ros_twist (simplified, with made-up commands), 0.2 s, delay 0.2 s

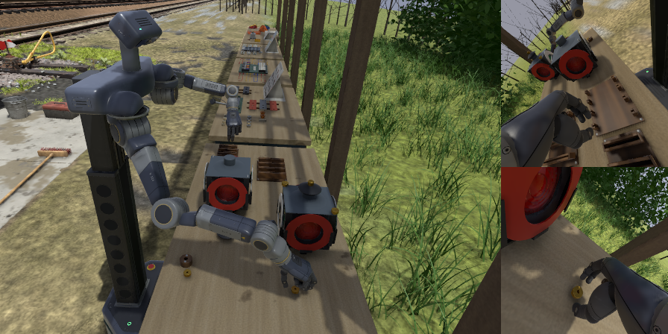R 635 -448 27, 0 0 -100, 100 0 0, 47, tips 15 16 124, 23 77 126, 6 78 125, -10 40 66, -22 39 59. L 364 382 155, 0 0 -100, -17 98 0, 15, tips 15 -32 124, 24 -62 126, 7 -62 125, -10 -40 66, -22 -39 60. Base. Camera 468 -1160 841, 1 87 -48, 100 2 5

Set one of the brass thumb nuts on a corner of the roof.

right_twist: {linear: {x: 0.000, y: 0.001, z: -0.039}, angular: {x: 0.00, y: 0.00, z: 0.00}}
right_gripper: {position: 0.012}
right_thumb: {thumb_x: 0.000, thumb_y: 0.024, thumb_z: 0.000}
right_index: {index_x: 0.000, index_y: -0.024, index_z: 0.001}
right_middle: {middle_x: 0.000, middle_y: -0.022, middle_z: 0.001}
right_ring: {ring_x: 0.000, ring_y: 0.000, ring_z: 0.000}
right_little: {little_x: 0.000, little_y: 0.000, little_z: 0.000}
left_twist: {linear: {x: 0.000, y: 0.000, z: 0.000}, angular: {x: 0.00, y: 0.00, z: 0.00}}
left_gripper: {position: 0.016}
left_thumb: {thumb_x: 0.000, thumb_y: 0.000, thumb_z: 0.000}
left_index: {index_x: 0.000, index_y: 0.000, index_z: 0.000}
left_middle: {middle_x: 0.000, middle_y: 0.000, middle_z: 0.000}
left_ring: {ring_x: 0.000, ring_y: 0.000, ring_z: 0.000}
left_little: {little_x: 0.000, little_y: 0.000, little_z: 0.000}
cmd_vel: {linear: {x: 0.000, y: 0.000}, angular: {z: 0.00}}
